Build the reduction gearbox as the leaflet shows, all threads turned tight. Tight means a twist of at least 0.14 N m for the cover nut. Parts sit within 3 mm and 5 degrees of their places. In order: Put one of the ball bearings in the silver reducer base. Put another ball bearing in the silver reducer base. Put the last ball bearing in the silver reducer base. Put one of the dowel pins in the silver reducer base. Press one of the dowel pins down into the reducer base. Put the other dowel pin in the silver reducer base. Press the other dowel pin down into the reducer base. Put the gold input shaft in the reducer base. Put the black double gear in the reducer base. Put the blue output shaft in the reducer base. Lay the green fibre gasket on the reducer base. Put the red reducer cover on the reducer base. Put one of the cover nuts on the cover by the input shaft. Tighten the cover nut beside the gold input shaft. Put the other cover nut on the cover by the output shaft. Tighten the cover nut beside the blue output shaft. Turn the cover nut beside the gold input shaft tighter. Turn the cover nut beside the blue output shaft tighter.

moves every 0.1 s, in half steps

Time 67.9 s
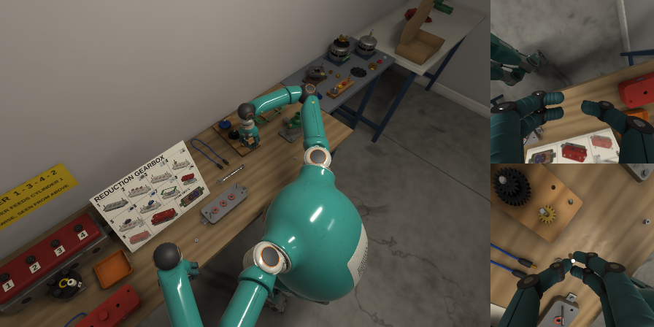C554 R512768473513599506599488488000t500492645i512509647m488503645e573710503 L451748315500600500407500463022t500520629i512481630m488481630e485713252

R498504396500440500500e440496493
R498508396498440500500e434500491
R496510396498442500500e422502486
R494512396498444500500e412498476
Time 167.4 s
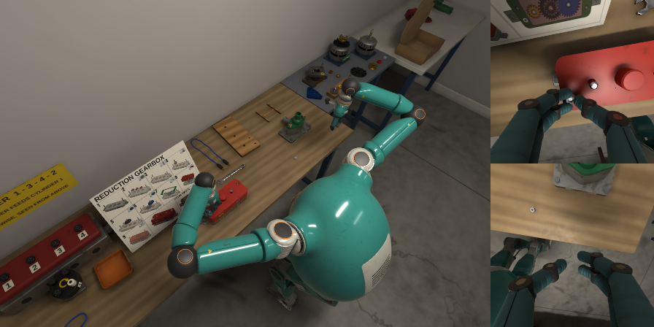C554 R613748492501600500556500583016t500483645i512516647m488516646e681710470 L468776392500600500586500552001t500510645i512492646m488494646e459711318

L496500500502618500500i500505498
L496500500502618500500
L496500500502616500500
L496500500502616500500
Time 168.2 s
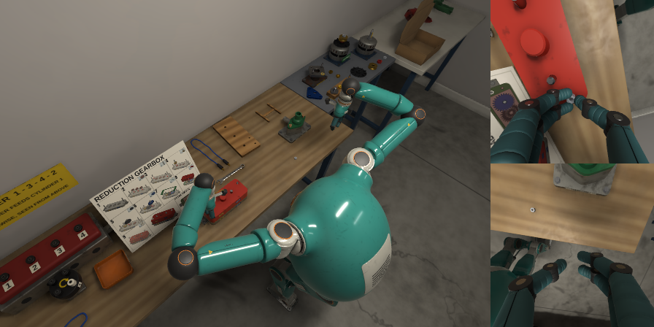C554 R613748492501600500556500583016t500483645i512516647m488516646e681710470 L467777391500600500528500404001t500511645i512492646m488494646e459711317

L496500502500568500500
L498500502502526500500
L498500502
hold
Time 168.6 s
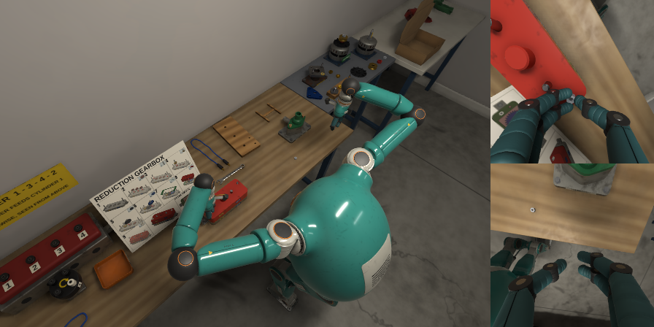C554 R613748492501600500556500583016t500483645i512516647m488516646e681710470 L467777391500600501507501400001t500511645i512492646m488494646e459711317

Lt500493497i500503499m500502499
Lt500498499i500501500m500501500
Lt500501500i500499500m500499500
Lt500502500i500498500m500498500
Lt500503500i500496500m500496500
Lt500504500i500495500m500495500
Lt500504499i500494500m500492500
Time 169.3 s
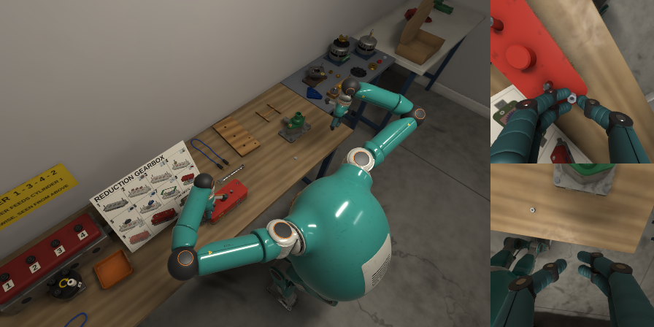C554 R613748492501600500556500583016t500483645i512516647m488516646e681710470 L467777391500600501508501400009t500515646i512488646m488491646e459711317

hold
Lt500501500
hold
L500500500498492500500
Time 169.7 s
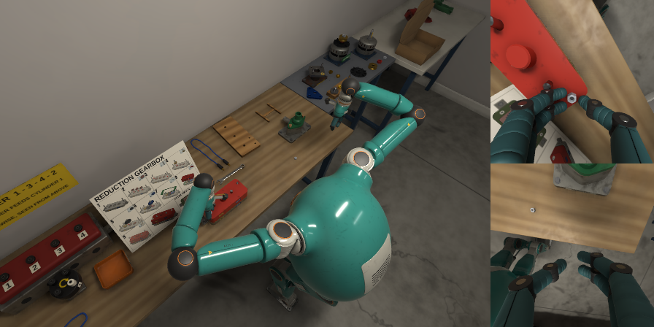C554 R613748492501600500556500583016t500483645i512516647m488516646e681710470 L467777391500600501508501400017t500518645i512484646m488485646e459711317

L502498500498450500500t500499500
L502494500500406500500
L502496500500384500500
L502498502500378500500
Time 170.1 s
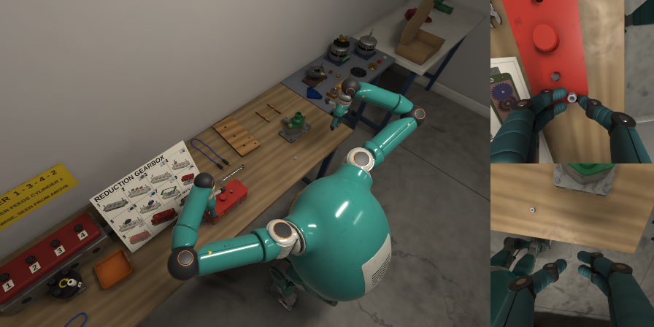C554 R613748492501600500556500583016t500483645i512516647m488516646e681710470 L467776391500600500561500420016t500517645i512484646m488485646e459711317

L502500502500380500500e502492504
L502500502498380500500
L500498502498380500500
L500500502500378500500
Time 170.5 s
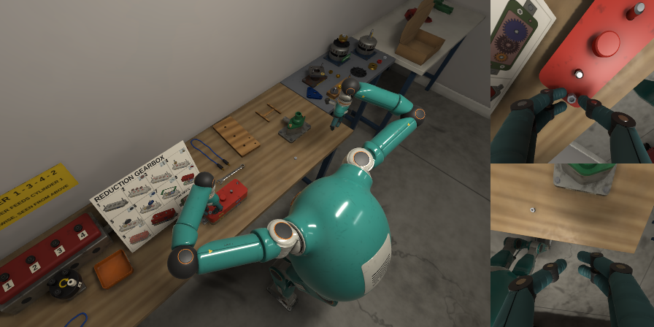C554 R613748492501600500556500583016t500483645i512516647m488516646e681710470 L467776391500600500600500497016t500517645i512484646m488485646e459710318

L500500502500378500500
L498500502500378500500
L498502502498380500500e500494502
L498500502498380500500
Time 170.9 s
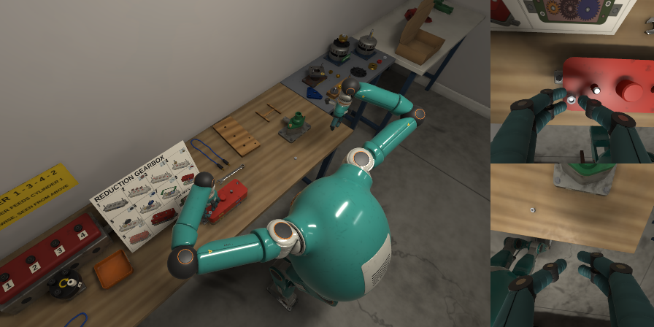C554 R613748492501600500556500583016t500483645i512516647m488516646e681710470 L467776392500600500573499568016t500517645i512484646m488485646e459710318

L498500502500378500500
L498500500500378500500
L498500498498378500500
L498500498498380500500
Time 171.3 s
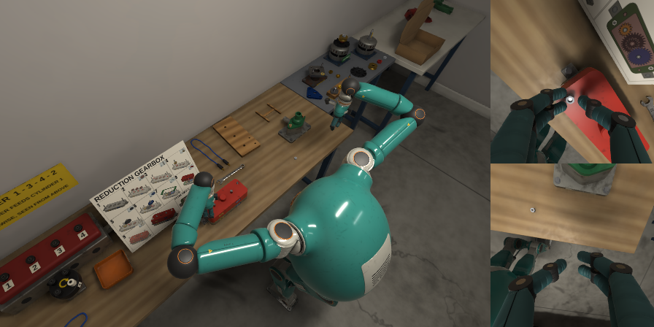C554 R613748492501600500556500583016t500483645i512516647m488516646e681710470 L467776392500600500482500598016t500517645i512484646m488485646e459710318

L498500500498380500500e502492502
L498500500500378500500
L500500498500378502500
L500500496498378500500
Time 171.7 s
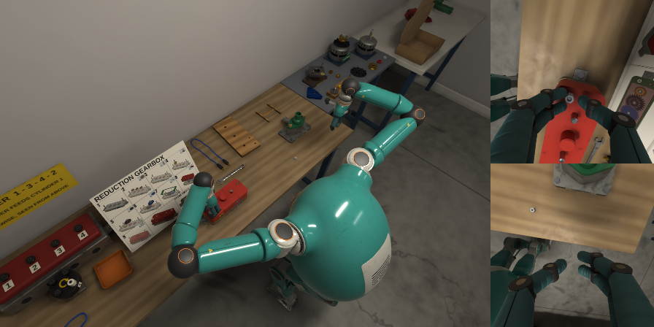C554 R613748492501600500556500583016t500483645i512516647m488516646e681710470 L466776392500600501412500548016t500517645i512484646m488485646e459710318

L498500498498380500500
L498500498500380500500
L502500498500380500500e502496498
L502500498500380500500t500496500i500503500m500503500
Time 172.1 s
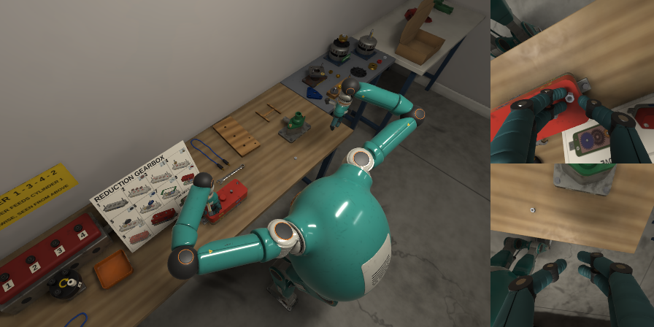C554 R613748492501600500556500583016t500483645i512516647m488516646e681710470 L466776391500600500407500463016t500517645i512484646m488485646e459710317

L502502500500378500500t500495500i500504500m500504500
L500506498498386500500
L500504498500428500500t500495500i500504500m500504500
L500502500500472500500t500495500i500501500m500504500
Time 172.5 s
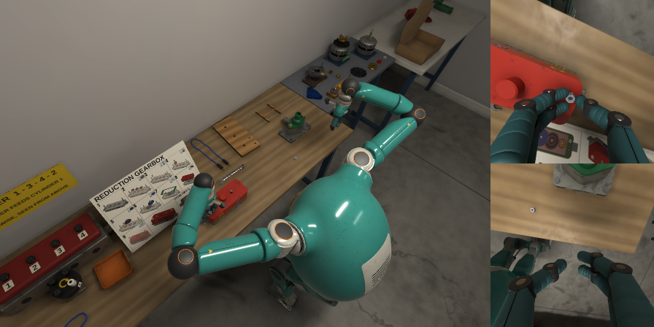C554 R613748492501600500556500583016t500483645i512516647m488516646e681710470 L466777391500600500457500410008t500512646i512487646m488489646e459710317

Lt500501500i500499500m500504500
Lm500504500
L500500502500508500500t500501499m500505500
L500500500500546500500t500499499m500502500e502494500
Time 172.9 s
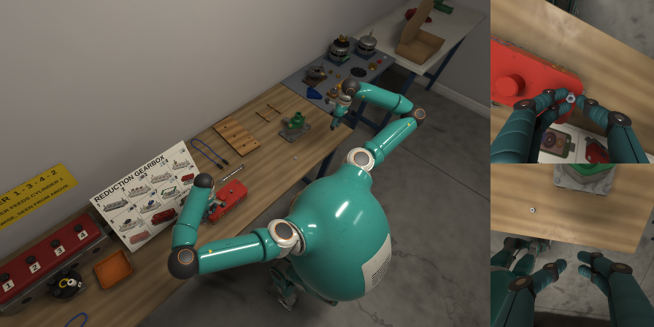C554 R613748492501600500556500583016t500483645i512516647m488516646e681710470 L466777391500600500458500409007t500513646i512486646m488492647e459710317

L500500500500588500500t500495498i500502499m500501499
L500500500500610500500m500501499
L498500502500612500500t500495499i500504499m500501499
L500500502502614500500t500495498m500502499
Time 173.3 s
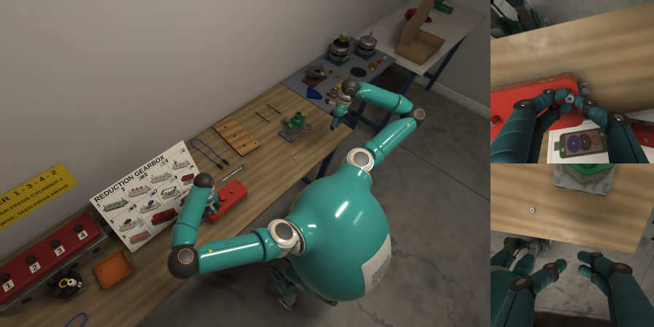C554 R613748492501600500556500583016t500483645i512516647m488516646e681710470 L466777391500600500413500451004t500511645i512487646m488494646e459710317

L500500502502614500500
L500500502500612500500t500495498i500504499m500503499e500496504
L502500502500612500500t500494498
L502500500500614500500t500495499
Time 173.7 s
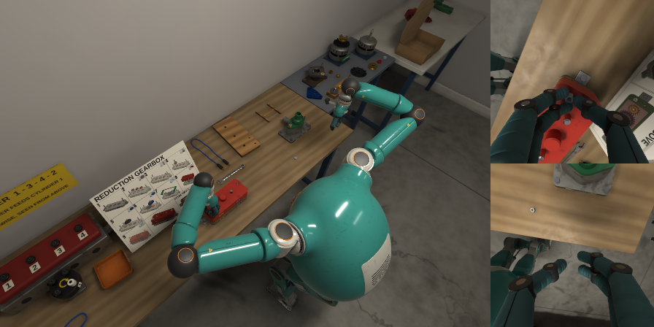C554 R613748492501600500556500583016t500483645i512516647m488516646e681710470 L466777392500600501409500541002t500510644i512488646m488494646e459710318

L502500500500614500500t500496499m500502499
L502500500500612500500t500495498
L500502498500612500500t500494497i500504498m500503498
L500502498500614500500i500505498m500504498e500496500
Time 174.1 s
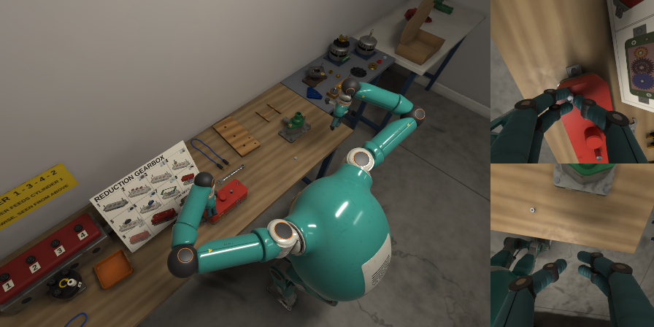C554 R613748492501600500556500583016t500483645i512516647m488516646e681710470 L467777392500600500469500595002t500510645i512488646m488494646e459711318

L500500498500614500500
L498500498502614500500t500493497
L498500496502612500500
L496500496502612502500
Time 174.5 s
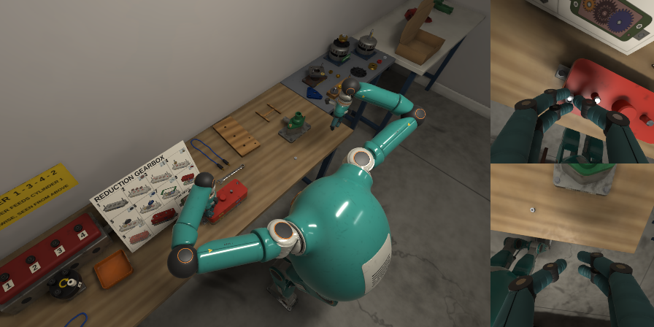C554 R613748492501600500556500583016t500483645i512516647m488516646e681710470 L468777392501600500541499591001t500510645i512489646m488494645e459711318

L496500498500612502500
L496500498500612502500e502496500
L496500498500614500500
L494500500502614500500
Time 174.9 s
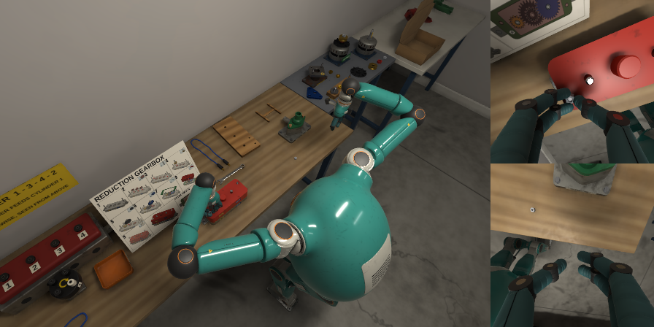C554 R613748492501600500556500583016t500483645i512516647m488516646e681710470 L468777391500600500598500522001t500510645i512489645m488495645e459711318

L494500500502614500500
L494500500502612500500
L494500500502614500500
L494500502502614502500e502494500
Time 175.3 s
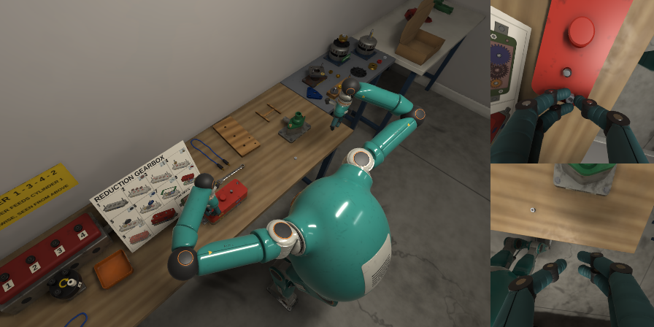C554 R613748492501600500556500583016t500483645i512516647m488516646e681710470 L468777391501600500582499442001t500510645i512489645m488495645e459712317

L496500502502612502500
L496500502502612500500
L496500504500606500500
L496500504500568500500
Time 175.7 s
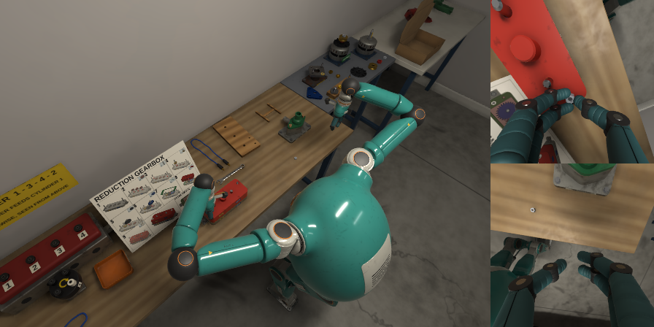C554 R613748492501600500556500583016t500483645i512516647m488516646e681710470 L467777390500600500515500401001t500510645i512489645m488495645e459711317

Lt500492496i500503499m500502499
L500500504502504500500
hold
Lt500494498i500502500
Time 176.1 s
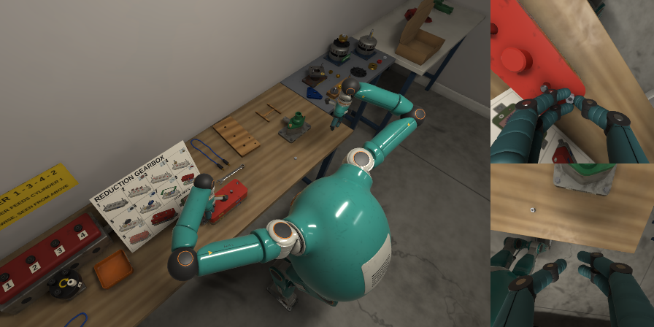C554 R613748492501600500556500583016t500483645i512516647m488516646e681710470 L467777391500600500503500400002t500511645i512489646m488495645e459711317

Lt500498500i500501500m500501500
Lt500501500i500499500m500499500
Lt500502500i500498500m500498500
L500500502t500503499i500496500m500496500
Lt500503499i500496500m500495500
Li500498500
